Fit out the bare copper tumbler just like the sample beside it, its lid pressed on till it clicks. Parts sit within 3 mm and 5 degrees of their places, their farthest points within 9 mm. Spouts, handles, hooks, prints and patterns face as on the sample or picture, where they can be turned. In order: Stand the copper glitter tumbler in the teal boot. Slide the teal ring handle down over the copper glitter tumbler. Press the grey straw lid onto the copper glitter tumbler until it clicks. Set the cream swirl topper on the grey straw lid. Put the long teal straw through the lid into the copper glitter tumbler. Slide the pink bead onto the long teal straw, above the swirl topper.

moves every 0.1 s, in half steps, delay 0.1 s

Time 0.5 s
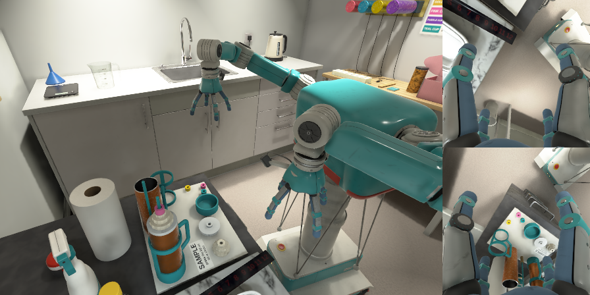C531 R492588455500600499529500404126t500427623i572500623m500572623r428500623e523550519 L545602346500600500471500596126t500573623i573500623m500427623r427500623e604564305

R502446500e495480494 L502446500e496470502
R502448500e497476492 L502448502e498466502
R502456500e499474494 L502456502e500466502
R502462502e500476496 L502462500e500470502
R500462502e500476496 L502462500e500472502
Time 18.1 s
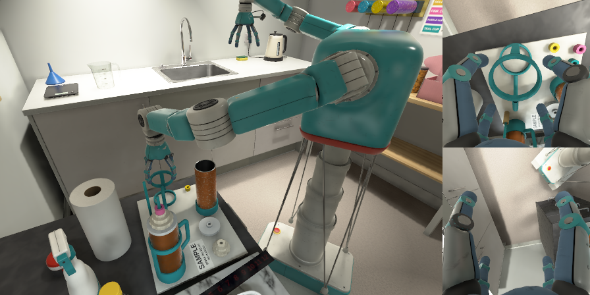C531 R528542546499600500450499414126t500427623i572500623m500572623r428500623e592518564 L446632417499600500549500587095t500554623i555500623m500445623r446500623e496559367

L500524500t500499500i495500500m500505500r505500500
L502516500t500498500i495500500m500505500r505500500
L502506498t500497500i495500500m500505500r505500500
Lt500496500i495500500m500505500r505500500
L502498500t500496500i495500500m500499500r501500500
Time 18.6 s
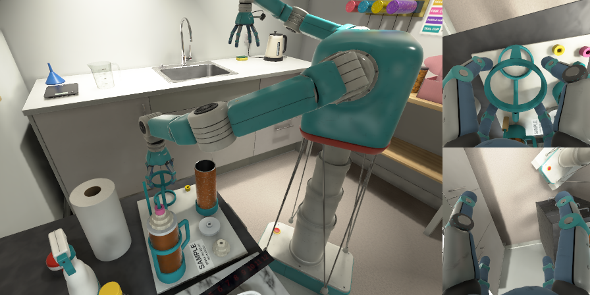C531 R528542546499600500450499414126t500427623i572500623m500572623r428500623e592518564 L446636416499600500549500587087t500551623i549500623m500451623r452500623e496561368

Lt500496500i495500500m500499500
Lt500497500i499500500
Lt500496500i501500500
Lt500495500i501500500r501500500
hold
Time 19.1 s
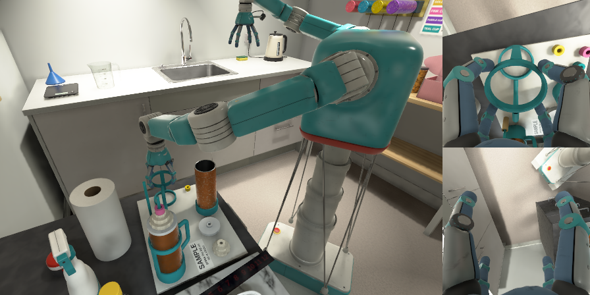C531 R528542546499600500450499414126t500427623i572500623m500572623r428500623e592518564 L446637417499600500549500587083t500546623i548500623m500450623r451500623e496561368

Lt500489499i482500498m500519499r519500499
Lt500477495i464500490m500538491r537500491
L502496500t500467489i453500481m500551481r548500481
L502488500
L502476500500498500500t500469489
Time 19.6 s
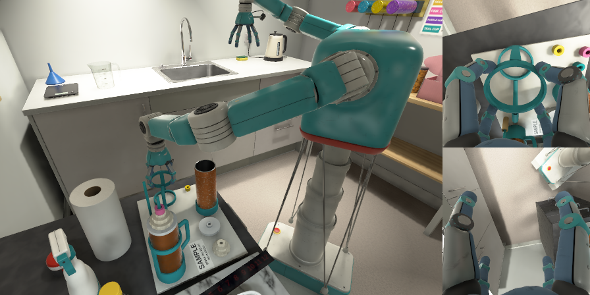C531 R528542546499600500450499414126t500427623i572500623m500572623r428500623e592518564 L446636417499600500550500587077t500542623i544500623m500451623r454500623e496561368

L500456500500484500500
L500440498500468500500
L500424498500454500500r548499481
L502412498500444500500
L504406500500438500500
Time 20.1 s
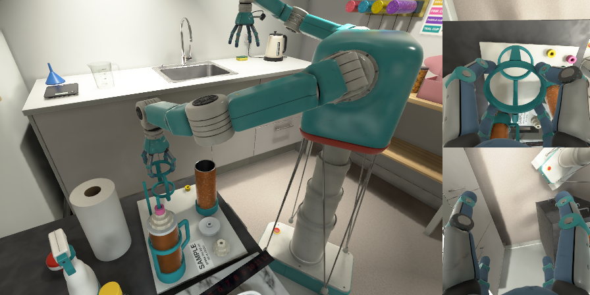C531 R528542546499600500450500414126t500427623i572500623m500572623r428500623e592518564 L446622416499600500525500597077t500542623i544500623m500451623r454500623e495555365

L504408500500434500500
L510410497500428500500i455499482m499550481r547499481
L517408494500424500500i455499482m499550481r547499481
L527412493498424500500i455499482m499550481r547498481
L537418490498422500500i455498482m499550481r548498481
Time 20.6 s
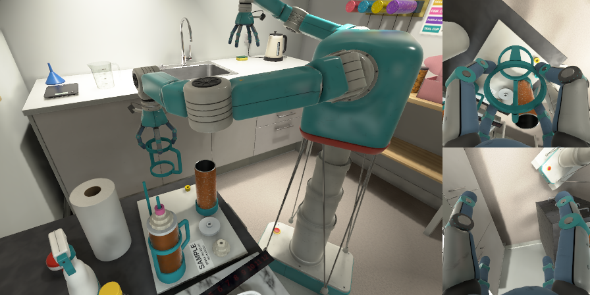C531 R528542546499600500450500414126t500427623i572500623m500572623r428500623e592518564 L450596416499600500454500589077t500542623i544500623m500451623r454500623e495542359

L551428486500420500500i455498482m499550481r548498481
L564440483500420500500i455498482m499550481r547498481
L576454479500422500500t500470490i455498482m499550481r547498481
L582468477500426498500i455498482m498550481r547498481
L586480476500430498500i455498482m498550481r547498481
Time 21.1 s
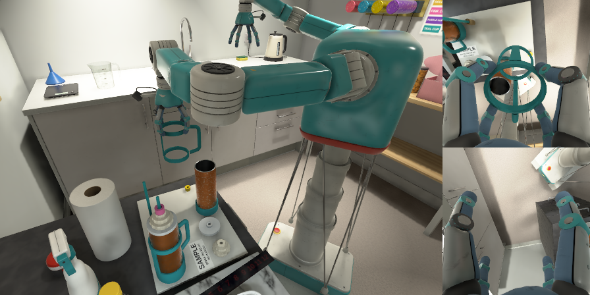C531 R528542546499600500450499414126t500427623i572500623m500572623r428500623e592518564 L465582412499600499410499543077t500542623i544500623m500451623r454500623e499535350

L584490478500434500500i455498482m498549481r547498481
L582500479500440500500i455498482m498549481r547497481
L572510480500448498500i455497482m498550481r547497481
L549520486500460498500i455497482m498550481r547497481
L525522493500476500500i455497482m498549481r547497481
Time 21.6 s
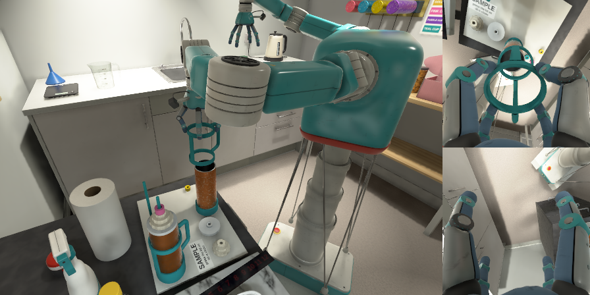C531 R528542546499600500450499414126t500427623i572500623m500572623r428500623e592518564 L486583406500600499401500489077t500542623i544500623m500451623r454500623e507530338

L510514499500490498500i455497482m498549481r547497481
L502504500500496498500i455497482m498550481r547497481
Li456497482m498550481r548497481
Li456497482m498550481r548497481
Li456497482m498550481r548497481
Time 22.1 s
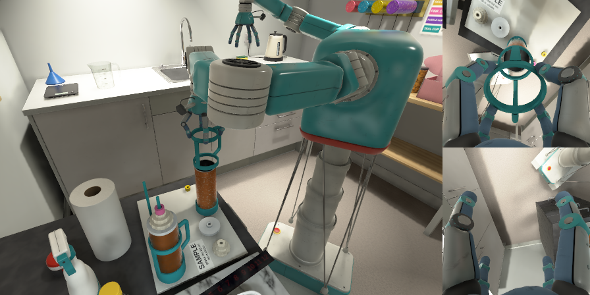C531 R528542546499600500450499414126t500427623i572500623m500572623r428500623e592518564 L487586406500600499402500481077t500542623i544500623m500451623r454500623e507531337

L500502496i456497482m497550480r548497480
L495506493502500502500i456497482m497550480r548496480
L497510494i456496482m497550480r548496480
L500512496i456496482m497550480r548496480
L502514500i456496482m497550480r548496480
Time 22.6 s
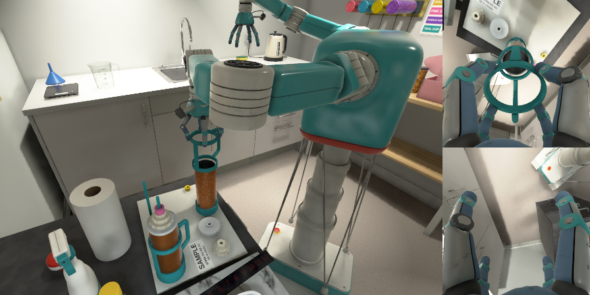C531 R528542546499600500450500414126t500427623i572500623m500572623r428500623e592518564 L487588405500600500402500481077t500542623i544500623m500451623r454500623e508531336

L502514500i456496482m497550480r548496480
L502518498i456496482m497549481r548496480
L502522498t500471490i456496482m497549481r548496480
Li456496482m497548482r548496480
Li456496482m497548482r548496480
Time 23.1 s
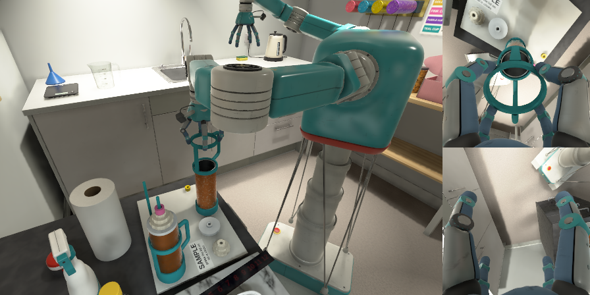C531 R528542546499600500450499414126t500427623i572500623m500572623r428500623e592518564 L487591405499600500402499481077t500542623i544500623m500451623r454500623e508533336

Li456496483m497549482r548496481
Lt500471491i456496483m497549482r548496481
Lt500477495i465498490m498538490r538498489
L502504500t500492499i487499499m499514499r514499499
L502500500t500501500i501500500m500499500r499500500
L502498500t500502500i502500500m500498500r498500500
L502496500t500503500i503500500m500497500r497500500
L502486500t500503500i503500500m500497500r497500500
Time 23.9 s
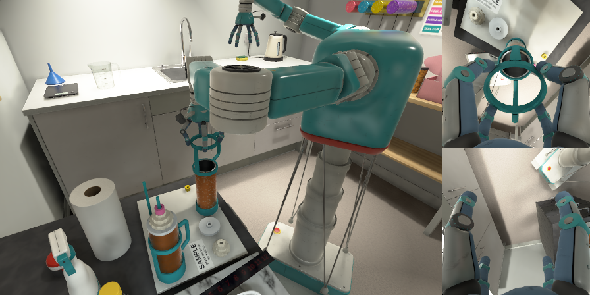C531 R528542546499600500450499414126t500427623i572500623m500572623r428500623e592519564 L487591405500600500402500481083t500545623i547500623m500449623r451500623e508533336

L502478500t500507500i505500500m500496500r496500500
L500474498t500505500i503500500m500498500r498500500
L500478498m500502500
L502486498r501500500
L502494500
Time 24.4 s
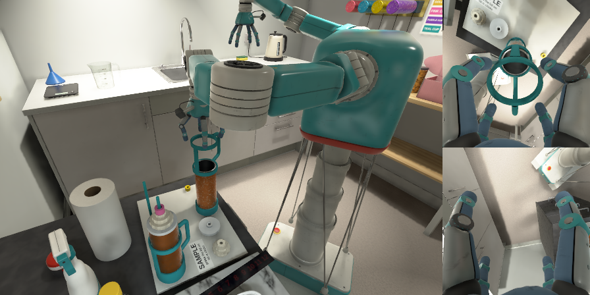C531 R528542546499600500450499414126t500427623i572500623m500572623r428500623e592518564 L487587405500600500402500481091t500551623i551500623m500447623r448500623e508531336

hold
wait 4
L502500498
hold
hold
hold
